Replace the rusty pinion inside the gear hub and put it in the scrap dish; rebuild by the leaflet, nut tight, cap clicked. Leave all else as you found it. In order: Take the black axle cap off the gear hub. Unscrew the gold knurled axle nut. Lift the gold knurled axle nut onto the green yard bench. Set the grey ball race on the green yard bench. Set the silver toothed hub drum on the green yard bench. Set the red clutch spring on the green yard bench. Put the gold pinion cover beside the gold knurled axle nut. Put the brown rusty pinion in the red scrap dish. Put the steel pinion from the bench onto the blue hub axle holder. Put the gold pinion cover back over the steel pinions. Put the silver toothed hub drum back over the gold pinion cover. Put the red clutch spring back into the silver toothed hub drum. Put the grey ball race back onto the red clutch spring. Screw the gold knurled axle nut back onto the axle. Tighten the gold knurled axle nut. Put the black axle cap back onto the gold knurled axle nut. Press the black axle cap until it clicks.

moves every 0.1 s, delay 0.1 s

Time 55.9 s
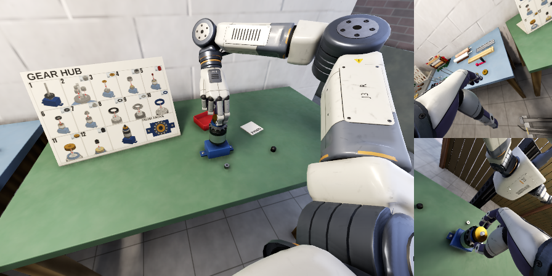C540 R507572361500600501507501400042t515518624i524575625m506575625r490541565l478540558e565521341 L348550224500600500558500418096t515512623i521394624m504394625r487393622l472396602e382558148 E464541

R501499499499557500500l501500501
R501500500500557500500e547528484
R500500500500558501500
R500500500500558501500
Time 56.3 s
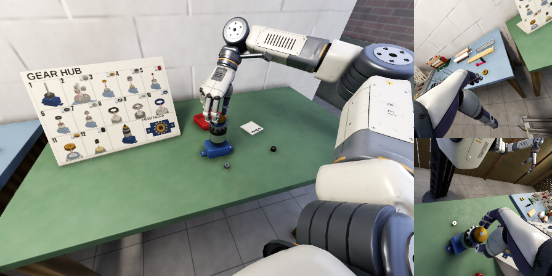C540 R507571361501600500433501426042t515518624i524575625m506575625r490540566l479540559e583532337 L348550224500600500558500418096t515512623i521394624m504394625r487393622l472396602e382558148 E464541

R500499499501557501500
R500499499501557500500
R499500499500556500500
R499500500500555501500
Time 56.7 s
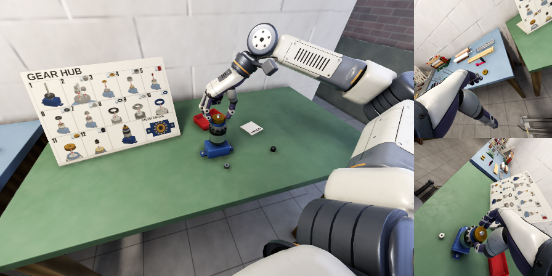C540 R507571361501600500400501497042t515518624i524575625m506575625r490540566l479540559e598542328 L348550224500600500558500418096t515512623i521394624m504394625r487393622l472396602e382558148 E464541

R499500500500555501500
R500500500500555500500e502495497
R500499500500555500500
R499499500501555500500
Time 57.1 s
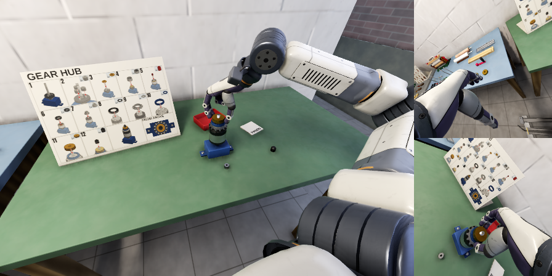C540 R507571360500600500426500567042t515518624i524575625m506575625r490540566l479540559e603545324 L348550224500600500558500418096t515512623i521394624m504394625r487393622l472396602e382558148 E464541

R499500500500556500500
R499500501500557500500e464457519
R500500501500558499500
R500500501500558499500e450453517
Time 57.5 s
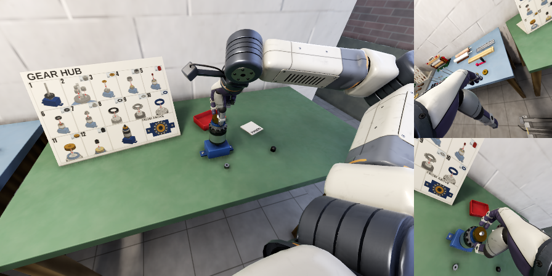C540 R507571360499600500494500600042t515518624i524575625m506575625r490540566l479540559e594533329 L348550224500600500558500418096t515512623i521394624m504394625r487393622l472396602e382558148 E464541

R499501500500558499500e447455513
R500500500499558499500
R500500500499558499500e451475510
R500500500499556499500t500504500i500496500m500495500e457482507
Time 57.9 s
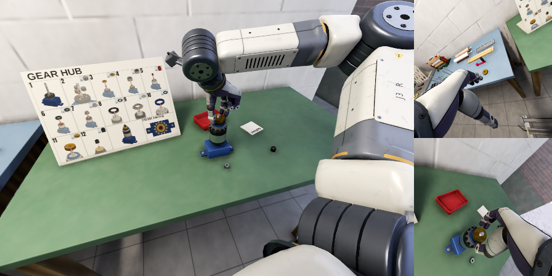C540 R507571361499600500569500573042t515518624i524575625m506575625r490540566l479540559e574517335 L349550224500600500558500418096t515512623i521394624m504394625r487393622l472396602e382558148 E464541

R500500500500550499500e464481501
R500500500500540500500t500504500i500496500m500495500
R500500500500523500500t500499500i500496500m500495500
R500501500499509500500i500496500m500499500
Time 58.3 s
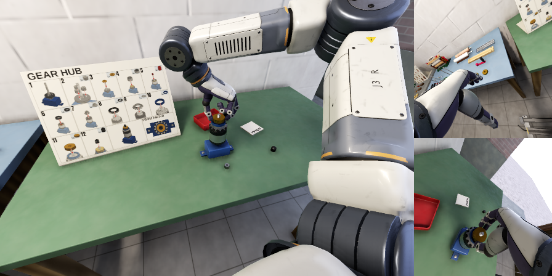C540 R507571361500600501599500517035t515521624i524571625m506571625r490540566l479540559e560510336 L349550224500600500558500418096t515512623i521394624m504394625r487393622l472396602e383558148 E464541

Rt501502500i499500500m500499499
R500500500500500500500t501509499i499498500m500497499r500501498l500500499
Rt501511498i499497499m500496498r500500497l500500497
R500500500500492500500r500500497e503497497
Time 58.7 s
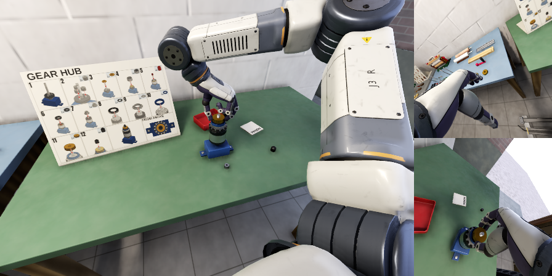C540 R507571361500600500599500513033t515522624i524570625m506570625r490540565l479540559e559510337 L348550224500600500558500418096t515512623i521394624m504394625r487393622l472396602e382558148 E464541

R500500500500478500500t501510499i499494499m500494499r500500497l501500498
R500500500500463500500r500500497l501501498
R500500500500451500500r500500497l501501498e532507494
R500500500500446500500t499510498r500500497l500500498
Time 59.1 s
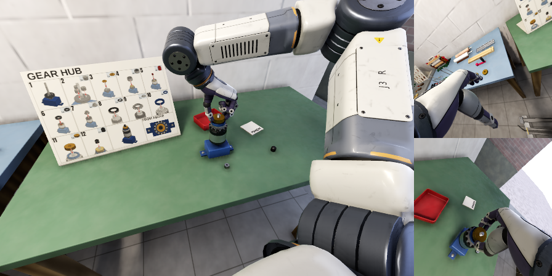C540 R507571361500600500588500548032t516522625i523570625m506569625r490540562l479540555e563510336 L348550224500600500558500418096t515512623i521394624m504394625r487393622l472396602e382558148 E464541

R500500500500443500500t499511497m500494498r500500497l500500498e547520491
R500500500500443500500t499512497i500494498l500500498
R500500500500442500500t500514497i500493498m500493497r500501498l500501498e553547491
R500500500500443500500
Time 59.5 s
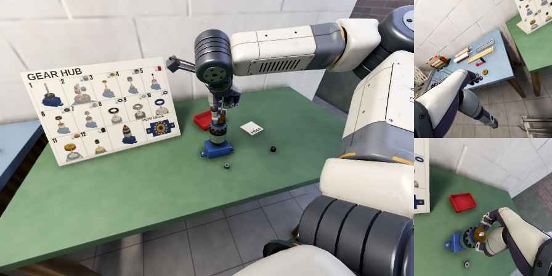C540 R507571361500600500527500596032t515523624i524570625m506569625r491540558l479540553e580518332 L348550224500600500558500418096t515512623i521394624m504394625r487393622l472396602e382558148 E464541

R501500500500443500500r499501499l500501499
R500500499500444500500r499501499l500501499
R500500499500444500500
R501500500500445500500
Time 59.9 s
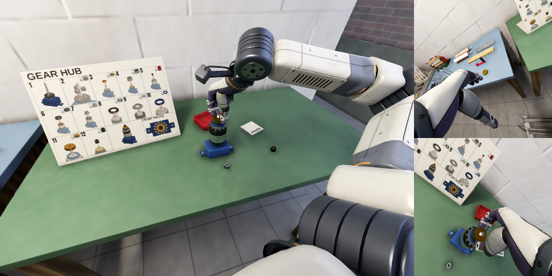C540 R507571361501600500450500587031t515523624i524569625m507569625r490541557l478542551e598538327 L348550224500600500558500418096t515512623i521394624m504394625r487393622l472396602e382558148 E464541

R501500500500446500500t499513497r500501499
R500500500499447500500
R500500500499447500500
R501500500499445500500
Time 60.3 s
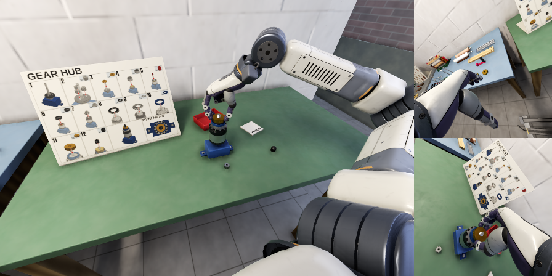C540 R507571361501600501404501529031t515523624i524570625m507569625r490542556l478542551e603546324 L348550224500600500558500418096t515512623i521394624m504394625r487393622l472396602e382558148 E464541

R501500500499444500500e478479517
R500500500499443500500
R500500500499442500500
R500500500499441499500
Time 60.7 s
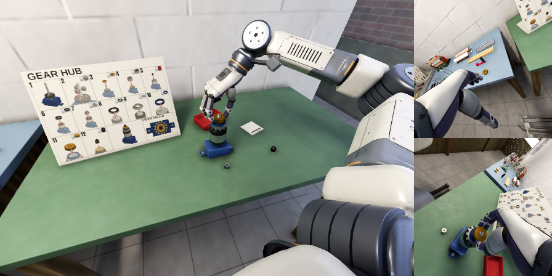C540 R507571361500600501411500454031t515524624i524570625m507570625r490542556l478542551e595539330 L348550224500600500558500418096t515512623i521394624m504394625r487393622l472396602e382558148 E464541

R500500500499442499500e454481525
R500500500499442499500
R500499500499442498500e453486519
R500499500499443498500e456486514
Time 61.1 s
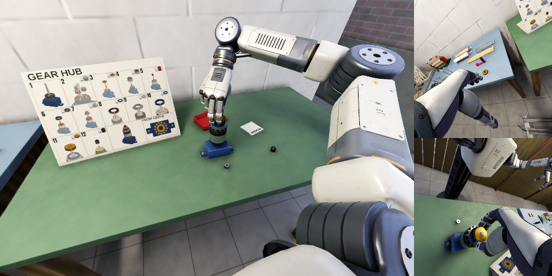C540 R507571361499600501472501404031t514523624i524570625m507570625r490542556l478542551e578533340 L348550224500600500558500418096t515512623i521394624m504394625r487393622l472396602e383558148 E464541

R499499499500448498500e461470504
R499498499500454499500e465456494
R500497499500458499500e469453488
R501497500500460499500e474462488
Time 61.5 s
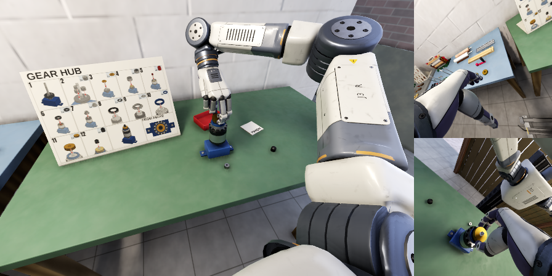C540 R507571361499600500541501409031t513523624i524570625m507570625r490542556l478542551e563522342 L348550224500600500558500418096t515512623i521394624m504394625r487393622l472396602e382558148 E464541

R500498500500468499500t502512498r500501500e482475491
R500499500499483499500
hold
R500500500500500500500
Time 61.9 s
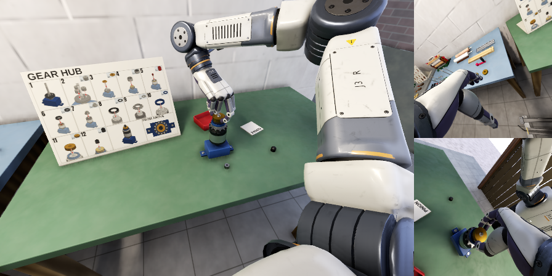C540 R507570361500600500571499429032t514523624i524569625m507569625r490543556l478542551e555511338 L348550224500600500558500418096t515512623i521394624m504394625r487393622l472396602e382558148 E464541

R500500500
hold
R500495500500505500500t502514497e500497498
R500490500500512500500e501493495
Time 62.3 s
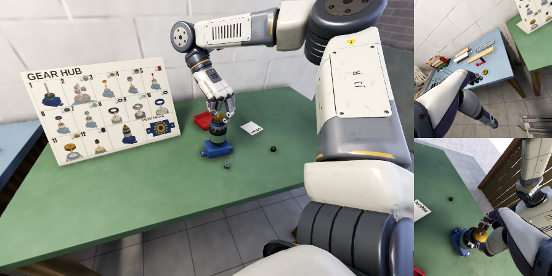C540 R507570361500600500570500429032t514522624i524569625m507569625r490543556l478542551e555511338 L348550224500600500558500418096t515512623i521394624m504394625r487393622l472396602e382558148 E464541

R500480500500522500500e503489492
R501473500500530500500e507490492
R505477502500536500500e518502497
R510488505500538500500e529518503
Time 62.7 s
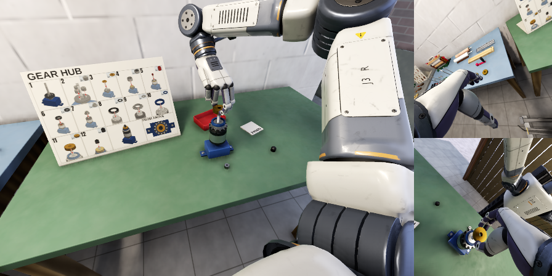C540 R507562361500600500543500410032t515522624i524569625m507569625r490543556l478542551e556508336 L349550224500600500558500418096t515512623i521394624m504394625r487393622l472396602e383558148 E464541

R514499507500539500500e537529505
R517505508500539500500e541533503
R518506508500539500500e542535500
R517505508500539500500e541535496
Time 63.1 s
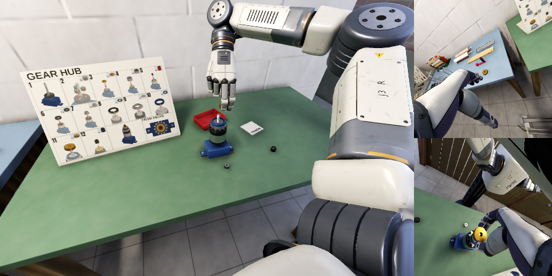C540 R513561363500600500489500401032t515522624i524569625m507569625r490543556l478542551e570517337 L348550224500600500558500418096t515512623i521394624m504394625r487393622l472396602e382558148 E464541

R517506508500539500500e539533492
R517506508500538500500e538531488
R518506508500539500500e537527484
R517506507500539500500e535524481
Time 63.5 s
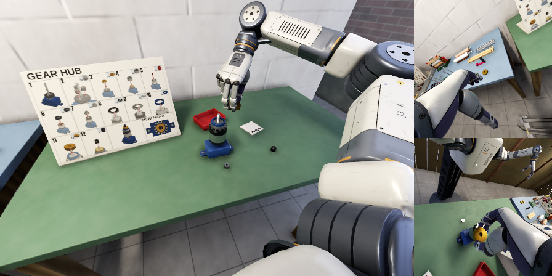C540 R520564367500600500439500421032t515522624i524569625m507569625r490543556l478542551e586531334 L348550224500600500558500418096t515512623i521394624m504394625r487393622l472396602e382558148 E464541

R516507507500539500500e533523479
R515508507501539500500
R514509506500538500500
R513509506500538500500
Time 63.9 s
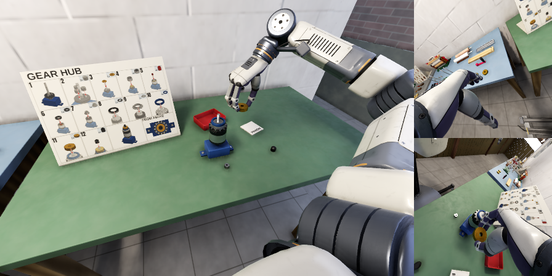C540 R526567370500600500406500465032t515522624i524569625m507569625r490543556l478542551e599541327 L348550224500600500558500418096t515512623i521394624m504394625r487393622l472396602e382558148 E464541

R511510505500539500500
R511512505500538500500
R512523505500527500500
R514536507500516500500m499494499
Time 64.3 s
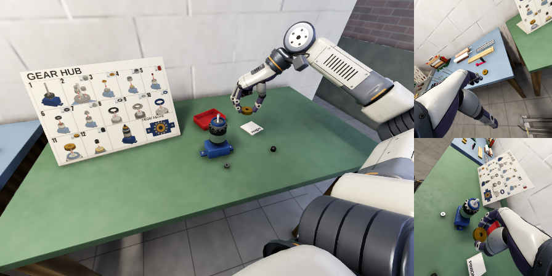C540 R531572372500600500401500517032t515522624i524569625m507569625r490543556l478542551e607553319 L348550224500600500558500418096t515512623i521394624m504394625r487393622l472396602e382558148 E464541

R511549505
R506554503
R502553500501500500500
R500548500
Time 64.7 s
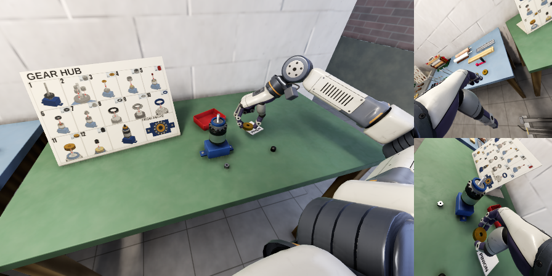C540 R535592374500600500403500526031t515523624i524569625m506569625r490543556l478542551e611562313 L348550224500600500558500418096t515512623i521394624m504394625r487393622l472396602e382558148 E464541

R500535499
R500523500t501511497i499495499m500495498
R500512500t500504499i500498499m500498499
R500506500t500499500i500501500m500501500
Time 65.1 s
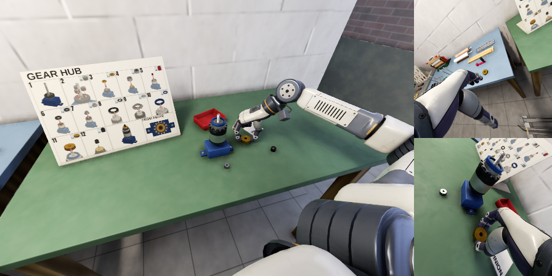C540 R535605374500600500403500526032t515522624i524569625m506569625r490543556l478542551e613564310 L348550224500600500558500418096t515512623i521394624m504394625r487393622l472396602e382558148 E464541

R500502500t500497500i500503500m500503500
Rt500495500i500505500m500505500
Rt500492500i500508500m500509500r500499504l500500502
Rt500495500m500507500l501498505
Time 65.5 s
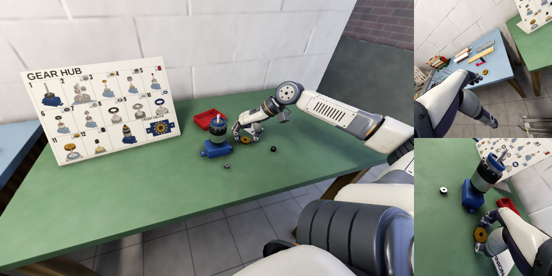C540 R535606374500600500403500526040t515518624i524574625m506574625r490543556l478542551e613564310 L348550224500600500558500418096t515512623i521394624m504394625r487393622l472396602e382558148 E464541

Rr500497504l501497505
R500497500t501492500i499509500m501509500r500499505l500498504
R500490500t501490500i499511500m501510500r500499505l500500503
R500479500r500501503l500500502
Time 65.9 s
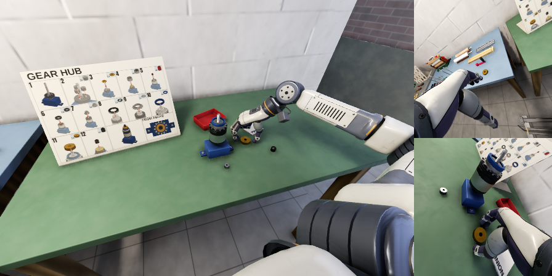C540 R535605374500600500403500526058t515510624i524583625m506584625r490540563l478539557e613564310 L348550224500600500558500418096t515512623i521394624m504394625r487393622l472396602e382558148 E464541

R500465500t500496500i500504500m500504500r500500502l500500502
R498454499
R495449498
R489450495
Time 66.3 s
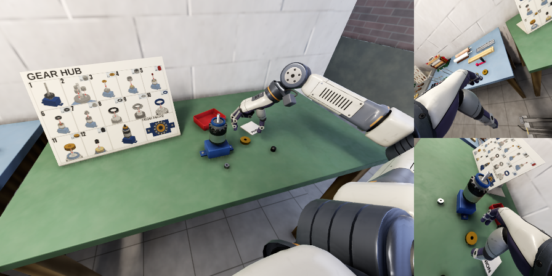C540 R534590374500600501403500526070t515504624i524589625m506589625r490540566l478539559e612562311 L348550224500600500558500418096t515512623i521394624m504394625r487393622l472396602e382558148 E464541

R481453491
R473459487
R465466483
R460472481
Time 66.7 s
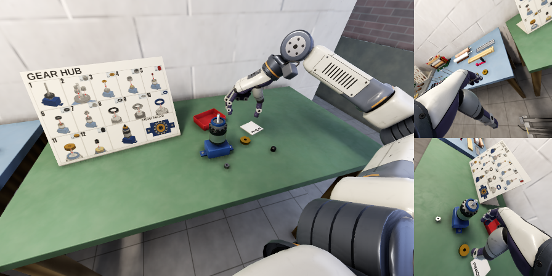C540 R526572370500600501403500526070t515504624i524589625m506589625r490540566l478539559e609555317 L348550224500600500558500418096t515512623i521394624m504394625r487393622l472396602e382558148 E464541

R457476480
R461487482
R471507486
R483526492
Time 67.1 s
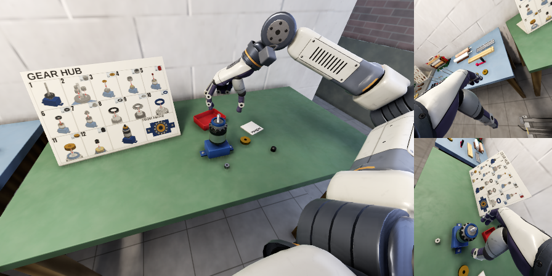C540 R510564362501600501403500526070t515504624i524589625m506589625r490540566l478539559e603546324 L349550224500600500558500418096t515512623i521394624m504394625r487393622l472396602e383558148 E464541

R494537497
R499538500
R501530500
R500519500t500506500i500494500m500495500
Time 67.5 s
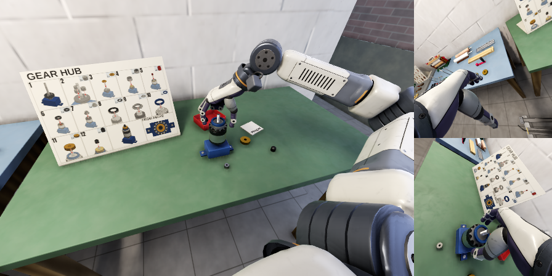C540 R507578361500600500403500526070t515504624i524589625m506589625r490540566l478539559e603548324 L348550224500600500558500418096t515512623i521394624m504394625r487393622l472396602e382558148 E464541

R500510499
R500505500t500506500i500494500m500495500
Rt500505500i500494500m500495500
Rt500504500i500494500m500495500
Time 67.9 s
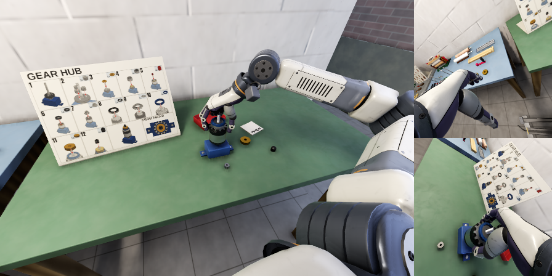C540 R507582360500600500403500526058t515510624i524583625m506584626r490540566l478539559e604550323 L348550224500600500558500418096t515512623i521394624m504394625r487393622l472396602e382558148 E464541

Rt500504500i500495500m500495500
Rt499500500i500499500m500499500
Rt500510499i499495500m500495499r500500499
Rt501522497i499490499m500490498r500500497l501500498
Rt502530494i499485498m500486496
Rt502528494r500500497l501501497
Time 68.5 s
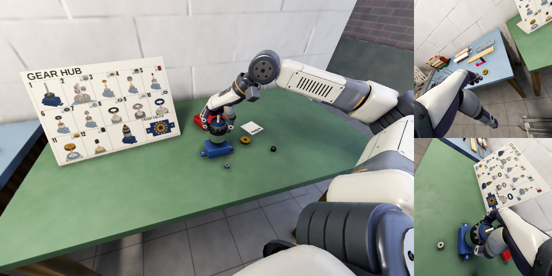C540 R507582361500600500403500526051t515514624i524580625m506580626r490540564l479539558e604550323 L348550224500600500558500418096t515512623i521394624m504394625r487393622l472396602e382558148 E464541

R500499500t502529493i498483497m499484496r500500497
R500492500l500500498
R500483500r500500497l500500498
R500469500
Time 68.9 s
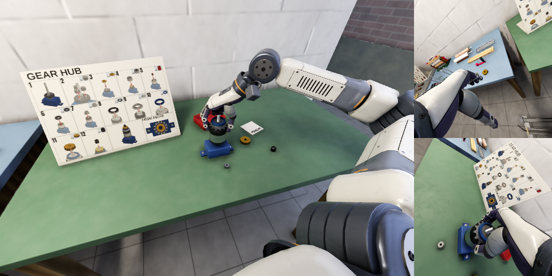C540 R507581360500600500403500526050t515514624i524579625m505580625r490540561l479540555e604550323 L348550224500600500558500418096t515512623i521394624m504394625r487393622l472396602e382558148 E464541

R500457500r500501497l500501498
R499452499
R496456497m501485496l500501498
R484480488r499501498l500501498
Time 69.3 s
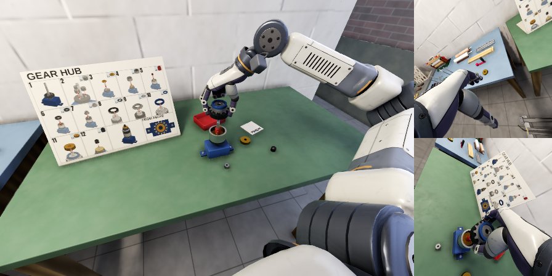C540 R507565360500600500403500526050t515514624i524579625m505580625r490541558l478541553e601546325 L348550224500600500558500418096t515512623i521394624m504394625r487393622l472396602e382558148 E464541

R471506478
R463524472e488489509
R462530471r500502499
R466536474
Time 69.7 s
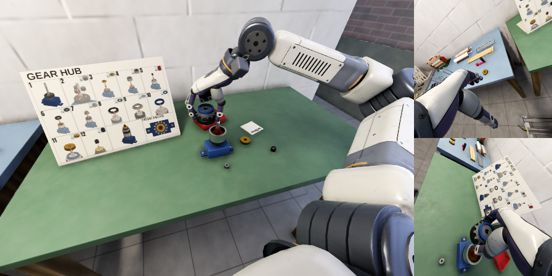C540 R495568352500600500403500526050t515514624i524579625m506580625r490542556l478542551e597541329 L348550224500600500558500418096t515512623i521394624m504394625r487393622l472396602e382558148 E464541

R473542478
R482549485
R490553492
R496551496e499509503
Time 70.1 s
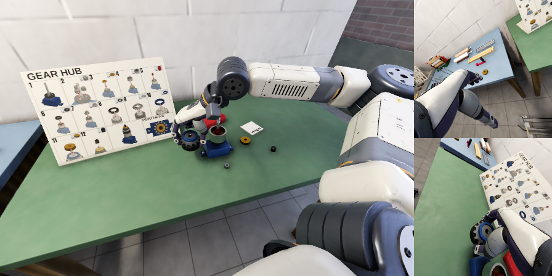C540 R485586344501600500403500526050t515514624i524579625m506580625r490543555l478542551e591541334 L349550224500600500558500418096t515512623i521394624m504394625r487393622l472396602e382558148 E464541

R499546498
R500533500
R501523500t501524495i499487498m500488497
R501513500t500509499i500495499m500495499
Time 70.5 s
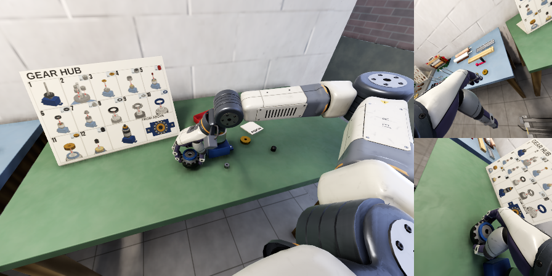C540 R484603344500600500403500526050t515514624i524579625m506580625r490543555l478542551e590544335 L349550224500600500558500418096t515512623i521394624m504394625r487393622l472396602e382558148 E464541

R500506500t500499500i500501500m500501500
Rt500497500i500503500m500503500
Rt500496500i499505500m500505500
Rt500490500i499511500m500511500r500499502l500500502
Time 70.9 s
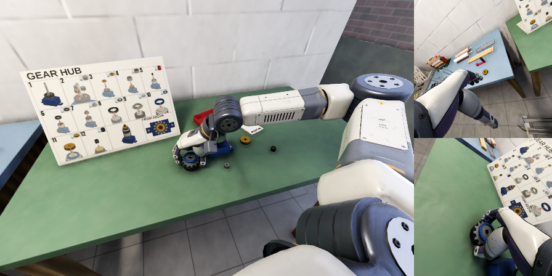C540 R484605344500600500403500526056t515511624i524581625m506582625r490543555l478542551e590545335 L348550224500600500558500418096t515512623i521394624m504394625r487393622l472396602e382558148 E464541

Rt500492500i500507500m500507500r500498506l501498505
Rt500496500i500504500r500498504l500499503
R501497500r500498506l501498505
R501490500t500501500r500499505
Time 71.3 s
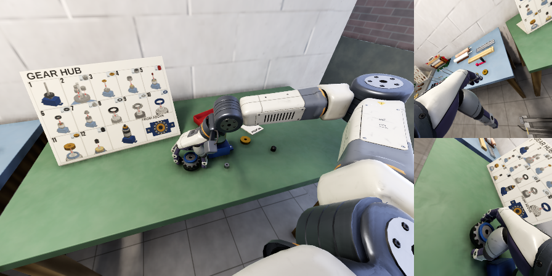C540 R484605344500600500403500526071t515503624i524589625m506590625r490541560l478541555e590545335 L348550224500600500558500418096t515512623i521394624m504394625r487393622l472396602e382558148 E464541

R502479501
R505466504r500500502l500500502
R512458509r500500502
R520457515r500500501
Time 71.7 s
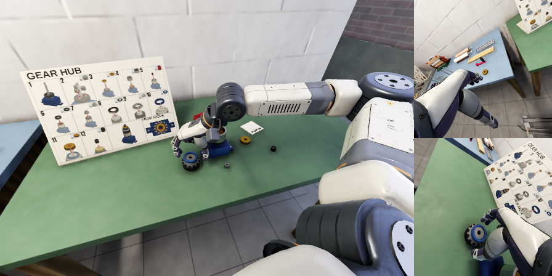C540 R486595345500600501403500526071t515504624i524589625m506590625r490540565l479539559e591544334 L348550224500600500558500418096t515512623i521394624m504394625r487393622l472396602e382558148 E464541

R526459519
R528460522
R528461522
R528461522
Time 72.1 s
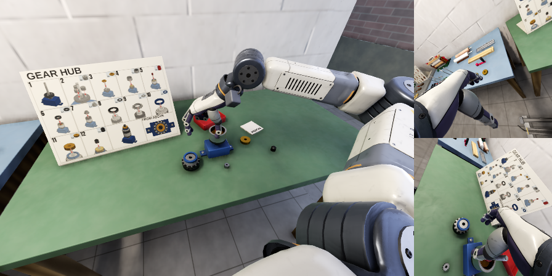C540 R496578353500600501403500526071t515504624i524589625m506590625r490540566l478539559e598545329 L348550224500600500558500418096t515512623i521394624m504394625r487393622l472396602e382558148 E464541

R526472519
R521494515
R513517510
R506534506
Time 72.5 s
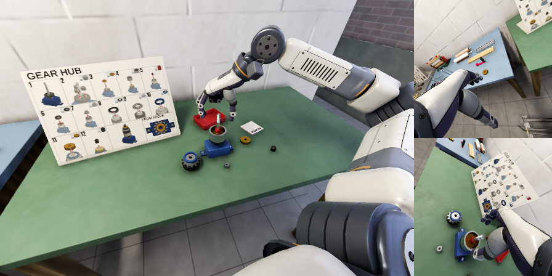C540 R506571360500600500403500526071t515504624i524589625m506590625r490540566l478539559e601547326 L348550224500600500558500418096t515512623i521394624m504394625r487393622l472396602e382558148 E464541

R501537501
R500530500500500500500
R500519499t500505500i500494500m500495500
R500510500
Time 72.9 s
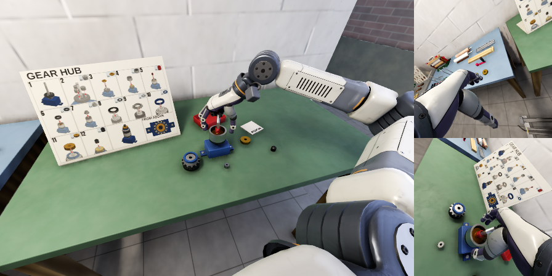C540 R507583361500600500403500526070t515504624i524589625m506590625r490540566l478539559e604550323 L348550224500600500558500418096t515512623i521394624m504394625r487393622l472396602e382558148 E464541

R500505500t500505500i500495500m500495500
Rt500505500i500495500m500495500
Rt500505500i500495500m500495500
Rt500504500i500495500m500495500
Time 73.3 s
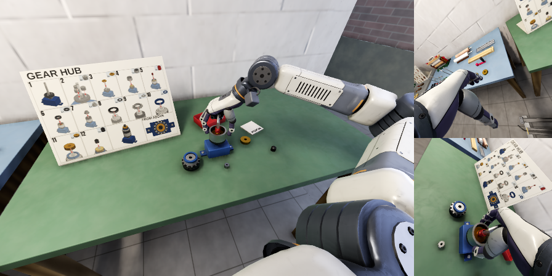C540 R507585361500600500403500526057t515511624i524582625m506583625r490540566l478539559e604551323 L348550224500600500558500418096t515512623i521394624m504394625r487393622l472396602e382558148 E464541

Rt500499500i500501500m500495500
Rt500504500i500498500m500498500
Rt501513499i499494500m500495499r500500498l501500498
R500499500t501522497i499490499m500492498r500500497
R500492500t502522497i499490499m500490498r500500497l501500497
R500483500t502523496i499488498m500488497r500500497
R499470500r500500497l500500498e496490502
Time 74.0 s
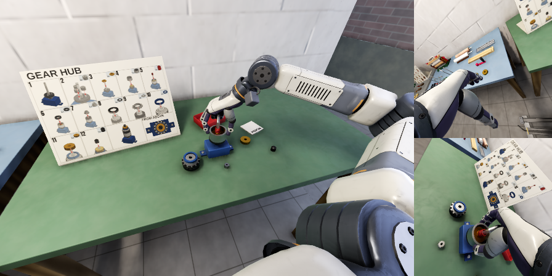C540 R507585361500600500403500526051t515514624i524580626m506580626r490540563l479539557e604551323 L348550224500600500558500418096t515512623i521394624m504394625r487393622l472396602e382558148 E464541

R499460499r500500497l500500498
R500454500r500500497l500500498
R501455500
R504460498t501523496r500501497l500501498
